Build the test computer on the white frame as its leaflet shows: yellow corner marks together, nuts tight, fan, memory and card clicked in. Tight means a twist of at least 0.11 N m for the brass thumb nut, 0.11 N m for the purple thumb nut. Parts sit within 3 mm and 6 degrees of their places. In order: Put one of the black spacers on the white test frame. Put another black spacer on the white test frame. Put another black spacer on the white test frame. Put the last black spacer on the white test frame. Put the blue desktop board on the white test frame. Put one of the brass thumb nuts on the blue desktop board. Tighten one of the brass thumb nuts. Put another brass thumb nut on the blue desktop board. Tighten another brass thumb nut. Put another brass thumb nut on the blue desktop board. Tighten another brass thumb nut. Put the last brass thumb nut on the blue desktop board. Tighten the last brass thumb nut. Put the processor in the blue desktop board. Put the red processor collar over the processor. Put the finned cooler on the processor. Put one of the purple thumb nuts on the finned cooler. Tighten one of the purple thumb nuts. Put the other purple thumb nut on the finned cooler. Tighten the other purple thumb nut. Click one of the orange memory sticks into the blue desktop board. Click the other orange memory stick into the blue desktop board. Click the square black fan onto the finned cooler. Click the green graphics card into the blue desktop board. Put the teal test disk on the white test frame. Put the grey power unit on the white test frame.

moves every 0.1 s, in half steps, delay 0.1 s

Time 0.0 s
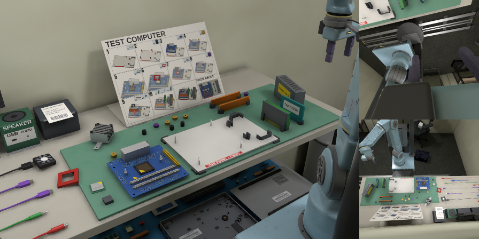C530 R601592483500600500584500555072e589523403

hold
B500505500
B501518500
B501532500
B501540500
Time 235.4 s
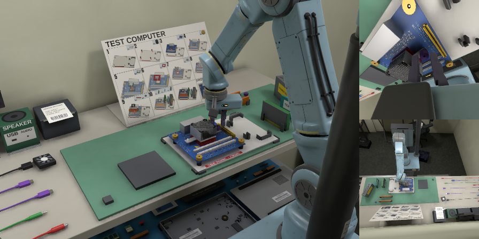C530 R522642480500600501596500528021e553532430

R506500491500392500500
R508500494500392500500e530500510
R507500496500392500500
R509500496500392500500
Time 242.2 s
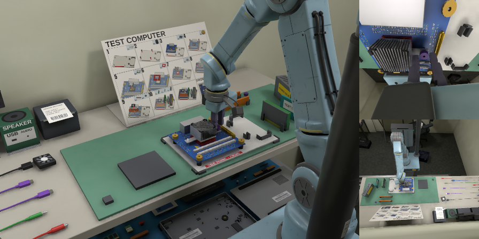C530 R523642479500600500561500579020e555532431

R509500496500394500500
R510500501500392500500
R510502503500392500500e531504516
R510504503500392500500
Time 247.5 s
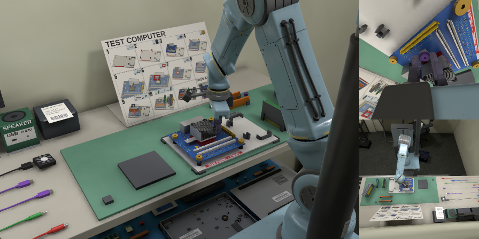C530 R524643483500600500529500404020e542535427

R493494494500392500500
R493496494500392500500
R494498492500390500500
R496500491500392500500
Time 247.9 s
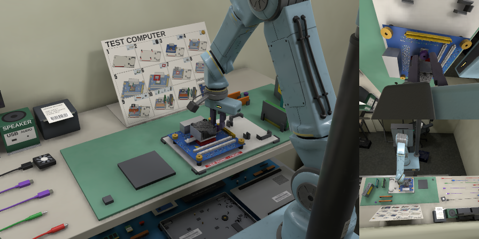C530 R522642482500600500591500458020e547533428

R496500491500394500500
R499500489500390500500
R503500490500390500500
R504500491500392500500
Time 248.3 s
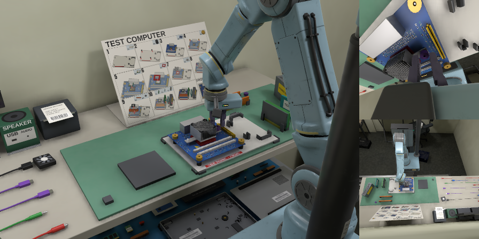C530 R522642480500600500596500528020e551533429

R506500491500392500500
R508500494500390500500
R509500496500392500500
R509500496500394500500
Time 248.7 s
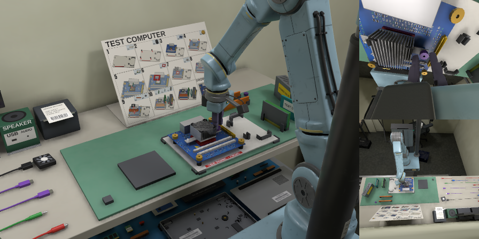C530 R524642478500600500534500594020e557532431

R509500498500392500500
R510502501499392502500
R510506503499390502500
R509506504500390500500e531506523
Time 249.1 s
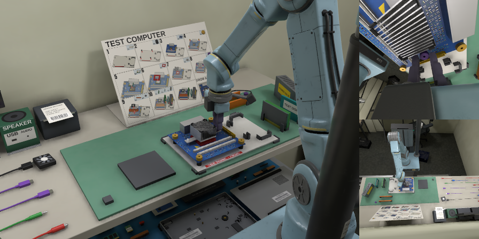C530 R525642478499600500463500593020e561532433

R507506506500392500500
R508506508500394500500
R504504509500392500500
R501502511500394500500
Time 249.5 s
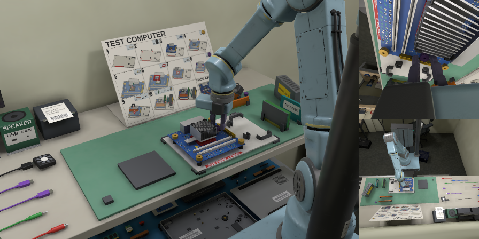C530 R527644479500600500407500535020e567534438

R500502508499410502500
R498500506499430502491
R497500503500462500500
R498500501500492500500
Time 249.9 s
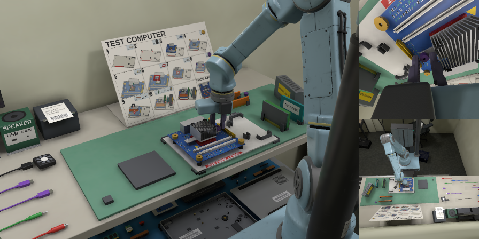C530 R526644481499600500404499473018e573536442

R501500498500528500500
R501500496500558500500
R500500494500582500500
R500500494500600500490
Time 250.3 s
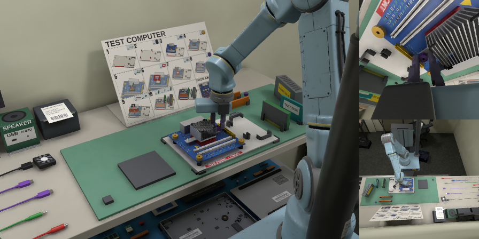C530 R526644480499600500400499503017e571535441

R498500493500606500500
R496500493500610500500
R495500495501608498500
R495500497501608498500
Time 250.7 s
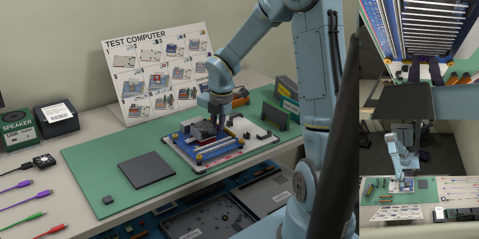C530 R526644479499600500434499575017e565534437

R492500498500608500500
R492500498500606500500
R494500500500608500500
R493500502500608500500
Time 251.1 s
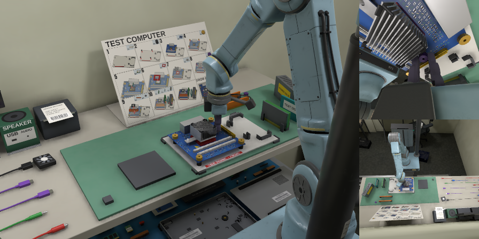C530 R524644478499600500510500600017e559533433

R493500502500610500500
R495500505498610499500
R495500505498608499500
R496500507500608500500
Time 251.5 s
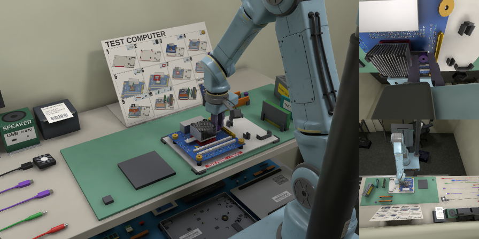C530 R523644479500600500586500551017e553533431

R498500508500608500500
R500500508500608500500
R500500506500608500500
R502500507500610500500
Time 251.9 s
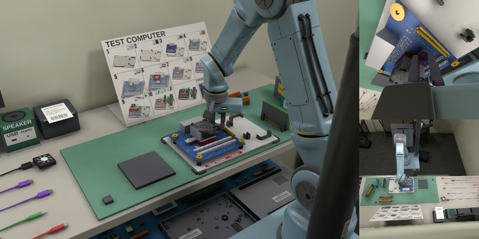C530 R523644481500600501596500471017e547534429

R504500507500610500500
R505500505500608500500
R507500504500608500500
R507500504500606500500
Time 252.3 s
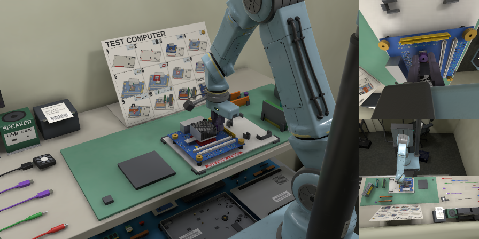C530 R524644482500600501542501409017e542535427

R508500502500608500500
R506500500500604500500
R506500500500588500500
R504500499500570500500
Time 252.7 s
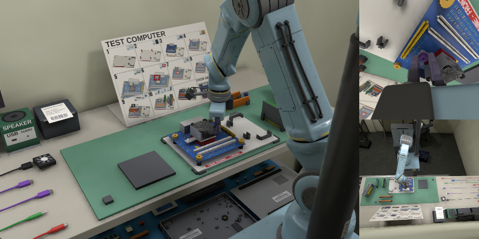C530 R525644483501600501474501403017e538535425

R502500499500538500500
R500500500500512500500
hold
hold
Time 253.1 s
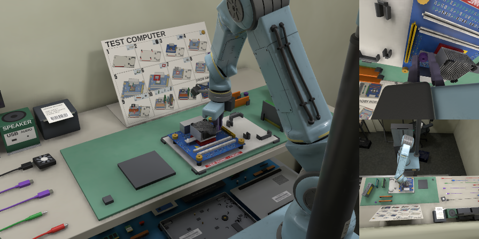C530 R526644482501600501451501413017e535536423

R499500502500500500510
R501500502500496500504
R499500504500472500500
R495500503500444500500
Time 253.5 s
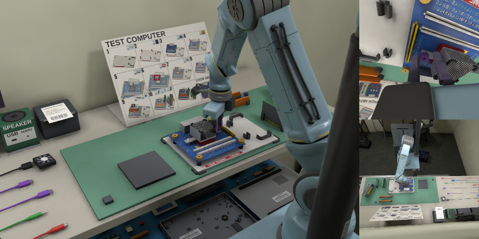C530 R526644483501600501459501409021e536536424

R493498502500418500500
R492494500500398500500
R492492500500392500500
R490492497500390500500
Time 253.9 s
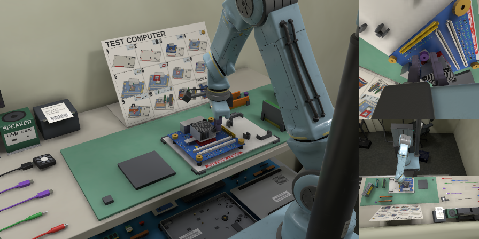C530 R524643483501600501519501402021e540535426

R491496494500390500500
R494498492500392500500
R494500492500390500500
R496500491500392500500
